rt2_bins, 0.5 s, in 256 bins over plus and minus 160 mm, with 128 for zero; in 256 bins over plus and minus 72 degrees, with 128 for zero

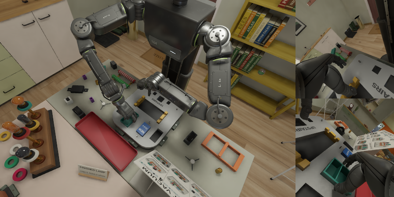R 428 26 76, 0 0 -100, -1 100 0, 56, tips 13 6 104, 20 75 105, 6 74 105, -9 36 47, -18 35 43. L 261 -2 128, 0 -1 -100, 26 96 -1, 64, tips 13 -1 104, 20 -77 105, 6 -77 105, -8 -34 55, -18 -33 50. Base. Camera 687 332 813, -46 -34 -82, -64 77 4

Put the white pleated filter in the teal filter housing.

0 105 67 146 127 128 95 50 128 126 128 127 129 128 127 130 128 128 127 134 128 126 133 128 128 128 128 128 128 55 128 128 128 128 128 128 128 128 128 128 128 128 128 128 128 128 128 128
